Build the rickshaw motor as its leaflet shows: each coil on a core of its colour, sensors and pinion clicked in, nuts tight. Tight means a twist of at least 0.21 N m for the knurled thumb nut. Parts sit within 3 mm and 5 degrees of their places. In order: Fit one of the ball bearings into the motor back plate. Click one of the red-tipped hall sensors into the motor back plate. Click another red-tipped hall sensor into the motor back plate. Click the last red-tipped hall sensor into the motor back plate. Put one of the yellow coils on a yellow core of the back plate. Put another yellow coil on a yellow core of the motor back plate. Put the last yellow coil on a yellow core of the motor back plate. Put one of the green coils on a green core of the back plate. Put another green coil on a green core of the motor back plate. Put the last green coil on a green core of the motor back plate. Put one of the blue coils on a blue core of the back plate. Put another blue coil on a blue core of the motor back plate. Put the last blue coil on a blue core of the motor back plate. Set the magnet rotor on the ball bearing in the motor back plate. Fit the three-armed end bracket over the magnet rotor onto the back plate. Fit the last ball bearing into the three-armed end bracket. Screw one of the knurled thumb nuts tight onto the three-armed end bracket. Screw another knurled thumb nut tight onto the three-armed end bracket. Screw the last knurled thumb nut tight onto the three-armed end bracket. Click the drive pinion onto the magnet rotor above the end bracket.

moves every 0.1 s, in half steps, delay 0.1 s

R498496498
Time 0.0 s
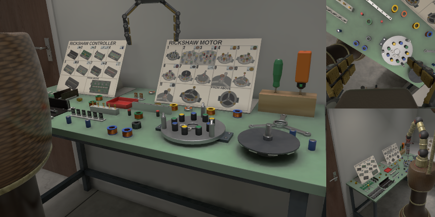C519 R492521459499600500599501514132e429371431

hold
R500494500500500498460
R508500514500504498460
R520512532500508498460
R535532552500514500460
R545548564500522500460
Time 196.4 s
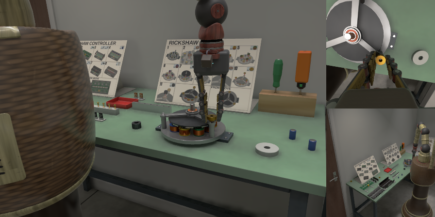C519 R532570427500600500589500455026e490404418

R496496497500610500500
R496496497502610500500
R496496497502610500500
R496496497502610500500
R496496497502610500500
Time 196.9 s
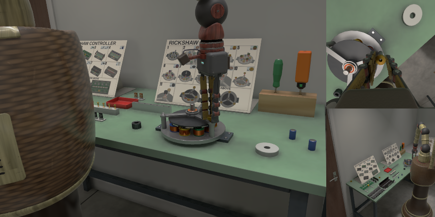C519 R532570427500600500507500400026e490404418

R496496497502610500500
R496496499502610500500
R496496499502610500500
R496496499502610500500
R496496499502610498500
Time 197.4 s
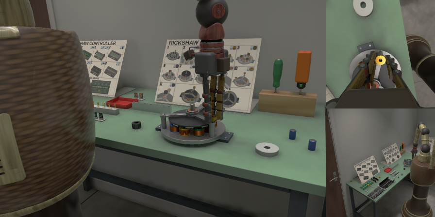C519 R532570427500600499424499435026e490404418

R496496499502610498500
R496496499502610498500
R496496499502610500500
R498496500502610500500
R498496500500612498500
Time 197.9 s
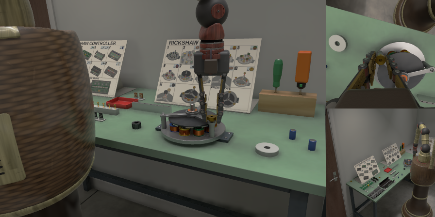C519 R532570427500600500405500531026e490404418

R498494500500612500500
R498494500502602500510
R498494498500562498507
hold
R498494498500502500500
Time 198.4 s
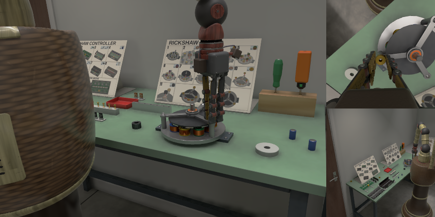C519 R532570427500600500456500590027e490404418

hold
hold
hold
hold
hold
R498498500500454500500
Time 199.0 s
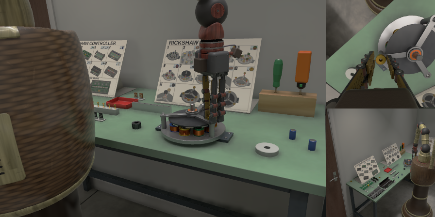C519 R532569427500600500456500590033e490404418

R498498500500408500500
R498496498500390500500
R498496498500390500500
R498496498500390500500
R498498498500390500500
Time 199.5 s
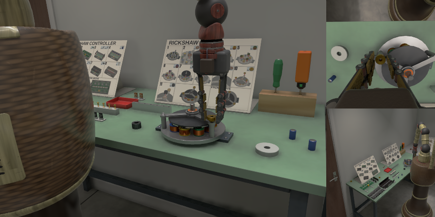C519 R532569427500600500403500526033e490404418

R498498498500390500500
R498496498500390500500
R496496497498390500500
R496496497498390500500
R498498500500388500500
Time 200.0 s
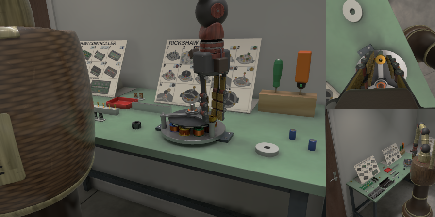C519 R531570427500600500428500430033e490404418

R500498498500388500500
R498498498500390500500
R498496498500390500500
R498496498500390500500
R498496498498390500500
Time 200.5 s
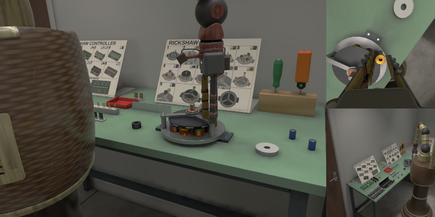C519 R532570427500600500514500401033e490404418

R498496498498390500500
R498496500500390500500
R498498500500390500500
R498498498500390500500
R498496498500390500500
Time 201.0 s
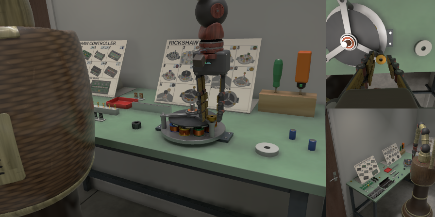C519 R531570427500600500592500462033e490404418

R498496498500390500500
R498498498500390500500
R498498498500390498500
R498496498500390498500
R498496498498388500500
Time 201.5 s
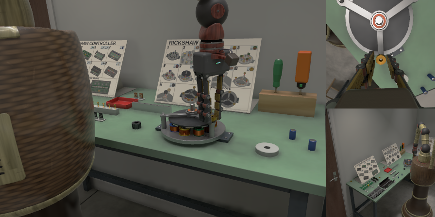C519 R532570427500600500573500568033e490404417

R498496500498388500500
R498498500500398500485
R498498498500440500500
R498496498500490500500
R498496498500548500500
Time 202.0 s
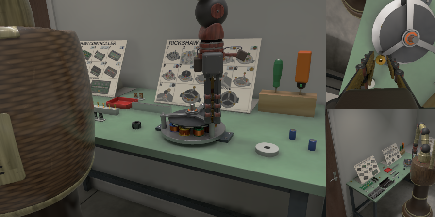C519 R532570427500600500504500600033e490404418

R498496498500590500500
R498496498502608500500
R498496498502610498500
R498496498500610500500
R498496498500610500500
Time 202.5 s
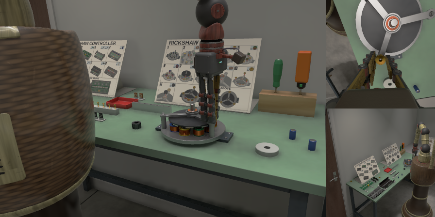C519 R532570428500600500578500563026e490404418

R496496497500610500490
R496496497500610500500
R496496497502610500500
R496496497502610500500
R496496497500610500500
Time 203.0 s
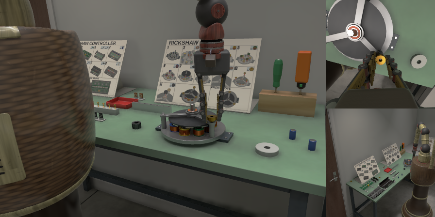C519 R532570427500600500594500465026e490404418

R496496497500610500500
R496496497500610500500
R496496497502610500500
R496496497502610500500
R496496497500610500500
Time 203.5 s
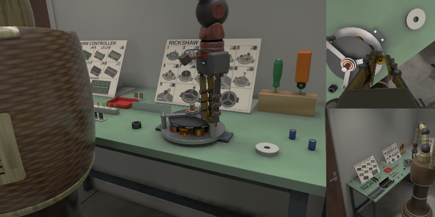C519 R532570427500600500528500404025e490404418

R496496499500610500500
R496496499502610500500
R496496499502610500500
R496496499502610498500
R496496499502610498500
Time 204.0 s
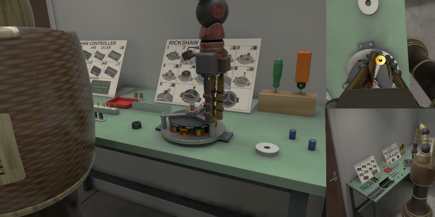C519 R532570427500600500424499435025e490404418

R496496499502610500500
R496496499502610500500
R498496500500610500500
R498496500500610500500
R498494500500610500500
